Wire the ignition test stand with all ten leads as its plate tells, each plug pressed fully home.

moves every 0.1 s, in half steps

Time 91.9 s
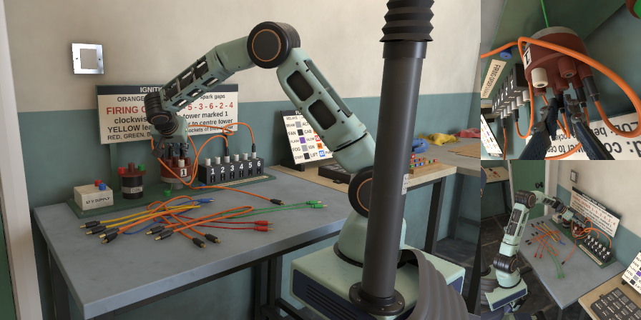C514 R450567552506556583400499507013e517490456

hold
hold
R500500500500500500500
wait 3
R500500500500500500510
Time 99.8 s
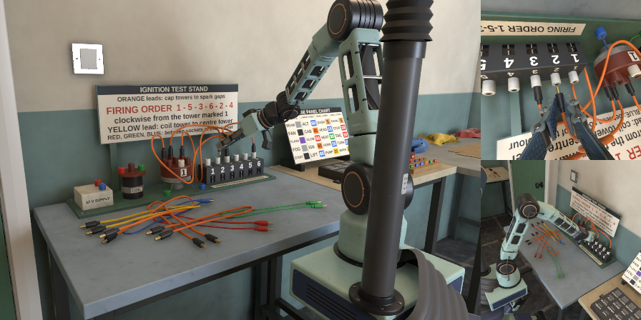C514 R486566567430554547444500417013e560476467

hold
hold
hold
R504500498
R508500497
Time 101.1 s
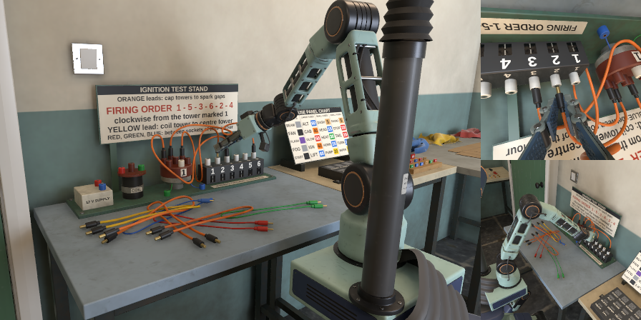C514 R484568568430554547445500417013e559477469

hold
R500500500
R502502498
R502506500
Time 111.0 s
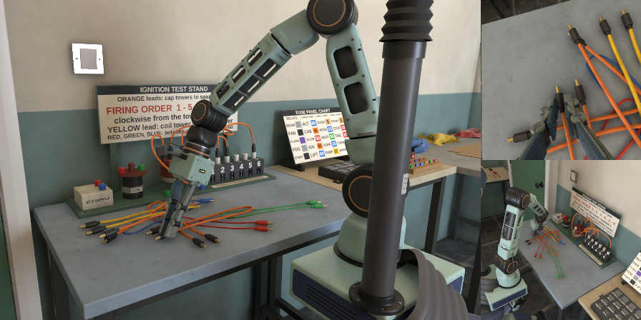C514 R458595458468591474438500578013e545475453

hold
R500480502
R503458508
R517448533504498500500
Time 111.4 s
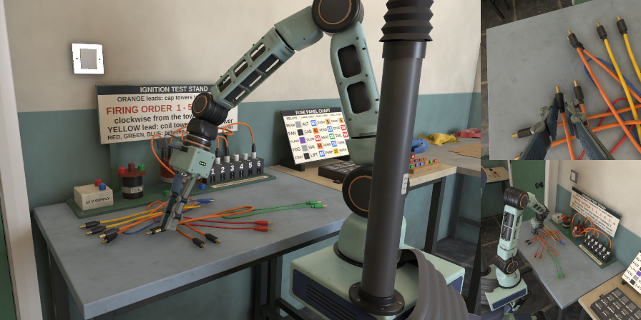C514 R459589459468591475437500578013e548474451

R531448563508494503500
R541452586510490505500
R546460598510490505500
R550464604512490505500
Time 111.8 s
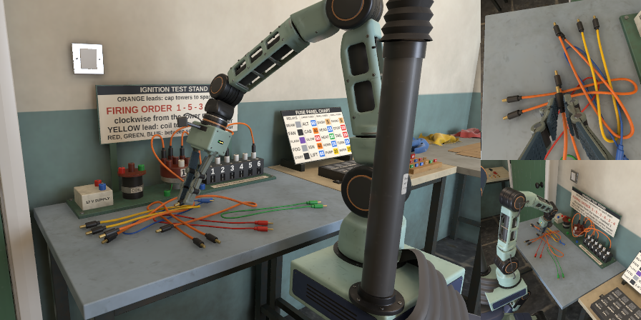C514 R468579478466592479433492574013e555472449

R552462604512490505500
R552462602513488507500
R548464602517486507500
R550466604521482508500
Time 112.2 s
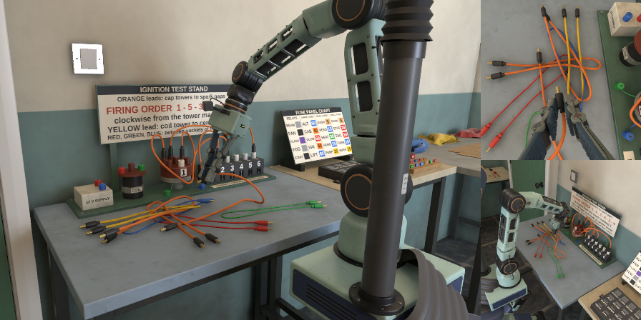C514 R479571501463592486427480565013e559472450

R552466606527478508500
R552468608533472511500
R550468606539468511500
R550472606547464510500
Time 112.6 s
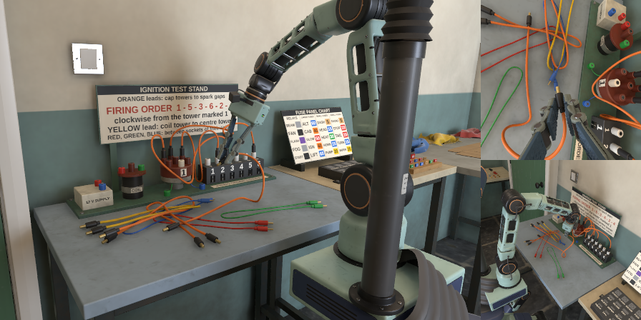C514 R491564524457590501417460540013e561472451

R546474602553460510500
R545476594558456509500
R543480590562456505500
R539482585562460501500
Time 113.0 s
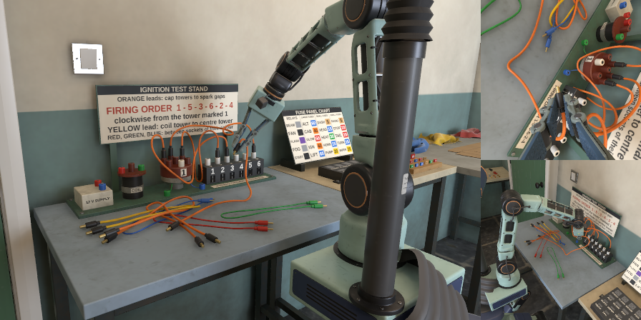C514 R501559545449583523414449492013e564472450

R540480583564460499500
R538480583565460495500
R538480583565464493500
R538482583565468491500
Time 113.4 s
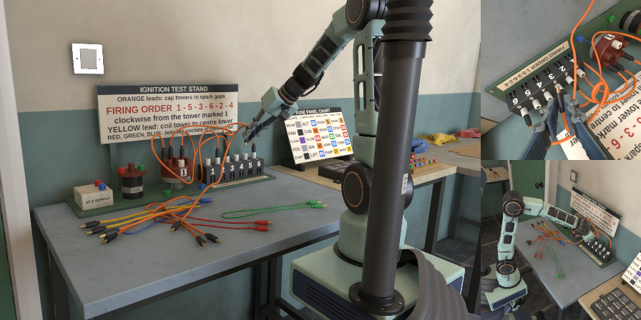C514 R509555563443569544421468448013e566472452

R536482581565470489500
R520500578555476488500
R502522580547482490500
R485538567531490492500
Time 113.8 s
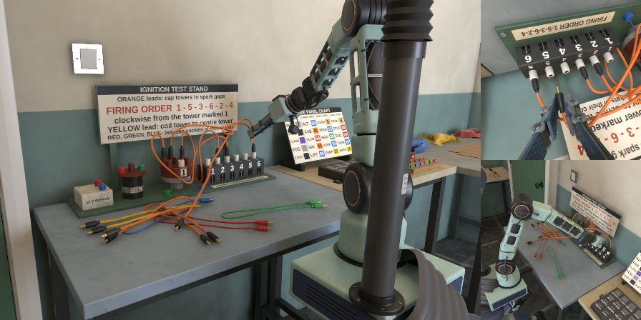C514 R512557580439556557430497428013e566474462

R474544546514496495500
R472538528
R476530520
R487516511
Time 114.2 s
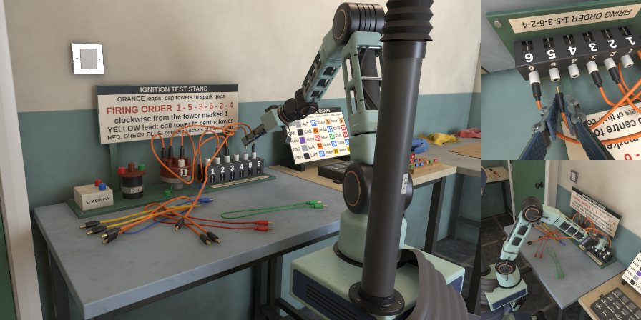C514 R507565586440555558431500428013e564478472

hold
hold
hold
hold
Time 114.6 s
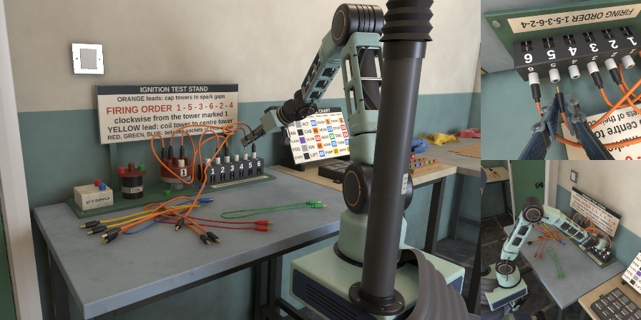C514 R507565586440555558431500428013e564478473

hold
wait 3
R500504502
R498508502502500502500
R498510502
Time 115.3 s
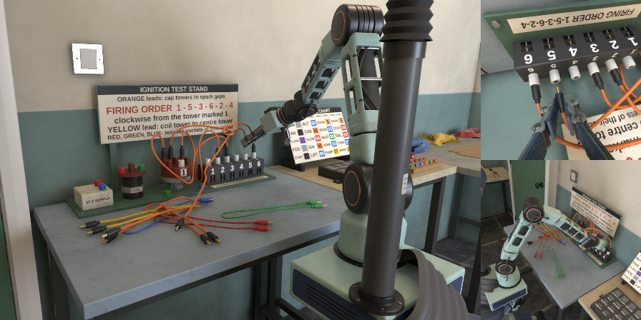C514 R507566586439554558431500428013e564479474

R500510502
R500512500
R500514500
R502510498498500498500
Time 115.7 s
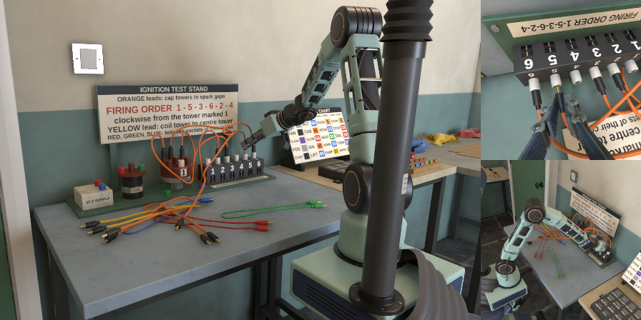C514 R507569586439554558431500428013e564479475

R504506496
R498504496
R494504498
R494504502
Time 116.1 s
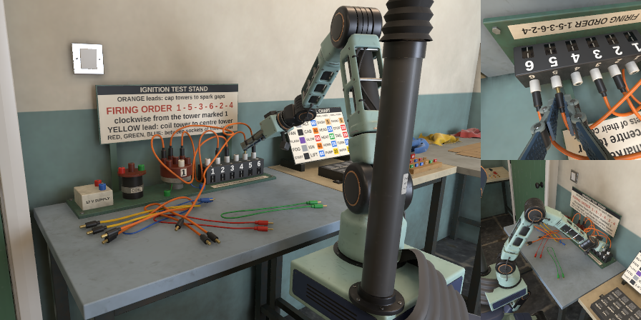C514 R507569586440554559431501428013e563479475

R496504506498500500500
R500506506
R504506504
R502508502
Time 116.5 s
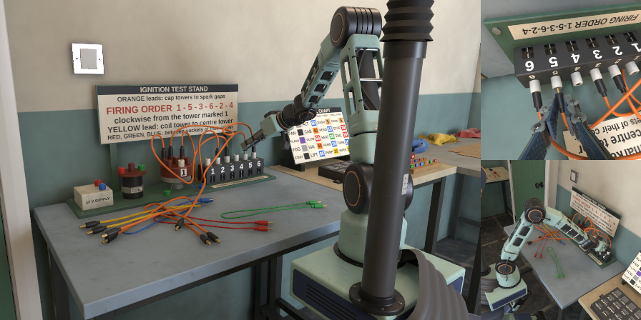C514 R507569586439555558431500427013e563480475

R500510500
R498510500
hold
hold
